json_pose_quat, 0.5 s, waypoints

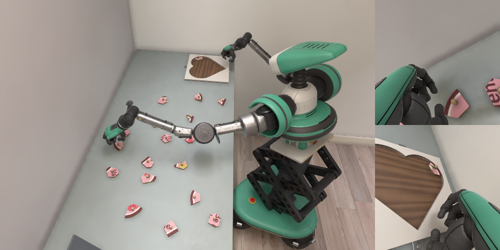R 701 -160 886, 1 0 -100, 100 10 1, 11, tips 18 29 106, 17 66 108, 6 43 74, -10 40 66, -21 39 59. L 538 768 872, 1 -1 -100, -56 -83 0, 10, tips 17 -29 106, 18 -65 108, 6 -43 74, -10 -40 66, -21 -39 60. Base. Camera -429 1101 1942, 55 -45 -70, -63 -78 0
{"right": {"position": [0.701, -0.160, 0.886], "rotation": [0.002, 0.672, 0.740, 0.004], "gripper": 0.011, "thumb": [0.018, 0.029, 0.106], "index": [0.017, 0.066, 0.108], "middle": [0.006, 0.043, 0.074], "ring": [-0.010, 0.040, 0.066], "little": [-0.021, 0.039, 0.059]}, "left": {"position": [0.538, 0.768, 0.872], "rotation": [0.002, 0.956, -0.294, 0.007], "gripper": 0.010, "thumb": [0.017, -0.029, 0.106], "index": [0.018, -0.065, 0.108], "middle": [0.006, -0.043, 0.074], "ring": [-0.010, -0.040, 0.066], "little": [-0.021, -0.039, 0.060]}, "base": [0.000, 0.000, 0.000]}

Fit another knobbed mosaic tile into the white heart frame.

{"right": {"position": [0.702, -0.160, 0.886], "rotation": [0.001, 0.672, 0.740, 0.004], "middle": [0.006, 0.044, 0.074], "ring": [-0.010, 0.041, 0.065]}, "left": {"position": [0.538, 0.767, 0.873], "rotation": [0.001, 0.956, -0.294, 0.006], "index": [0.017, -0.064, 0.108], "little": [-0.021, -0.039, 0.059]}, "base": [-0.009, 0.010, -0.017]}
